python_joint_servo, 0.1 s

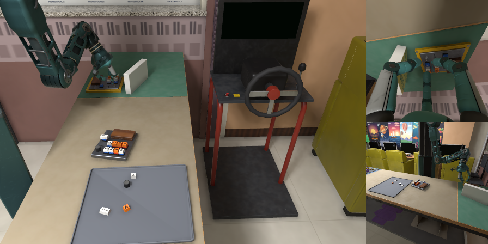R joints -44 8 108 -38 -113 -72, 398 217 898, 25 24 -94, -29 94 16, 30, tips 0 -23 152, 20 12 153, -20 12 153. Torso joints 741. Base. Camera -61 -949 1495, 50 64 -58, 79 -62 1
arm.servo_j([-0.759, 0.140, 1.890, -0.659, -1.968, -1.252])
arm.gripper.move(0.030)
arm.move_thumb(0.000, -0.023, 0.152)
arm.move_index(0.020, 0.012, 0.153)
arm.move_middle(-0.020, 0.012, 0.153)
torso.move(0.741)
base.move(0.000, 0.000, 0.000)

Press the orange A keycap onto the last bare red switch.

arm.servo_j([-0.660, -0.009, 2.042, -0.654, -1.979, -1.217])
arm.gripper.move(0.029)
arm.move_middle(-0.020, 0.012, 0.152)
